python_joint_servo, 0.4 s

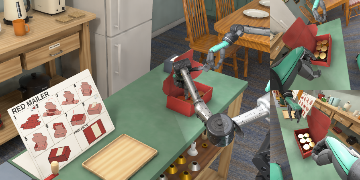R joints 73 68 -61 111 103 -58 7, 476 -157 985, -22 34 -92, 80 60 3, 0, tips 16 43 121, 21 55 124, 4 55 124, -12 59 121, -28 61 109. L joints 62 49 -44 103 88 -76 -17, 502 132 964, -9 -8 -99, -49 87 -3, 26, tips 15 -18 124, 15 -75 125, 6 -43 74, -10 -40 66, -21 -39 60. Torso joints 234. Base. Camera -76 1454 1805, 47 -72 -50, -83 -55 1
right.servo_j([1.278, 1.191, -1.070, 1.938, 1.800, -1.013, 0.119])
right.gripper.move(0.000)
right.move_thumb(0.016, 0.043, 0.121)
right.move_index(0.021, 0.055, 0.124)
right.move_middle(0.004, 0.055, 0.124)
right.move_ring(-0.012, 0.059, 0.121)
right.move_little(-0.028, 0.061, 0.109)
left.servo_j([1.078, 0.855, -0.765, 1.795, 1.544, -1.329, -0.289])
left.gripper.move(0.026)
left.move_thumb(0.015, -0.018, 0.124)
left.move_index(0.015, -0.075, 0.125)
left.move_middle(0.006, -0.043, 0.074)
left.move_ring(-0.010, -0.040, 0.066)
left.move_little(-0.021, -0.039, 0.060)
torso.move(0.234)
base.move(0.000, 0.000, 0.000)

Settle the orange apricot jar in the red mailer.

right.servo_j([1.350, 1.105, -1.134, 1.964, 1.687, -1.039, -0.025])
right.gripper.move(0.008)
right.move_thumb(0.015, 0.035, 0.124)
right.move_index(0.021, 0.059, 0.125)
right.move_middle(0.004, 0.058, 0.126)
left.servo_j([1.057, 0.944, -0.722, 1.746, 1.659, -1.311, -0.152])
left.move_thumb(0.015, -0.019, 0.124)
torso.move(0.233)
